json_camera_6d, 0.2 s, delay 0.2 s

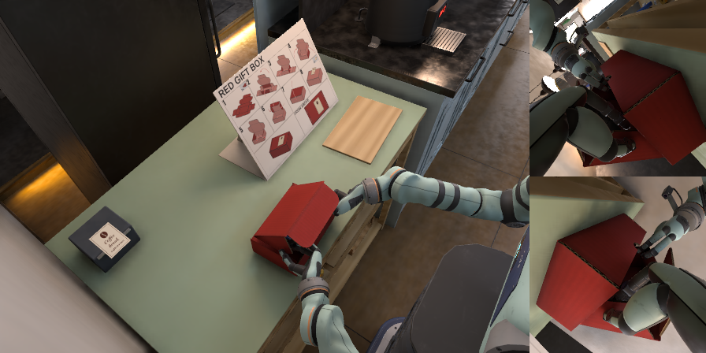R 133 51 933, -83 -26 50, -52 69 -50, 0, tips 12 29 103, 17 39 104, 6 39 101. L 55 164 848, -70 -38 60, -68 60 -41, 12, tips 12 -22 104, 18 -46 106, 3 -47 103. Base. Camera 853, -7 -62 -78
{"right": {"position": [0.133, 0.051, 0.933], "rotation": [0.217, 0.676, 0.704, -0.519, 0.691, -0.504], "gripper": 0.000, "thumb": [0.012, 0.029, 0.103], "index": [0.017, 0.039, 0.104], "middle": [0.006, 0.039, 0.101]}, "left": {"position": [0.055, 0.164, 0.848], "rotation": [0.207, 0.702, 0.682, -0.684, 0.602, -0.412], "gripper": 0.012, "thumb": [0.012, -0.022, 0.104], "index": [0.018, -0.046, 0.106], "middle": [0.003, -0.047, 0.103]}, "base": [0.000, 0.000, 0.000]}

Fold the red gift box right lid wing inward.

{"right": {"position": [0.133, 0.053, 0.934], "rotation": [0.223, 0.677, 0.702, -0.517, 0.692, -0.503], "gripper": 0.000, "thumb": [0.016, 0.050, 0.094], "index": [0.015, 0.021, 0.094], "middle": [0.004, 0.035, 0.099]}, "left": {"position": [0.041, 0.195, 0.798], "rotation": [0.350, 0.734, 0.582, -0.643, 0.640, -0.421], "gripper": 0.061, "thumb": [0.013, 0.000, 0.104], "index": [0.018, -0.076, 0.105], "middle": [0.003, -0.075, 0.105]}, "base": [0.000, 0.000, 0.000]}
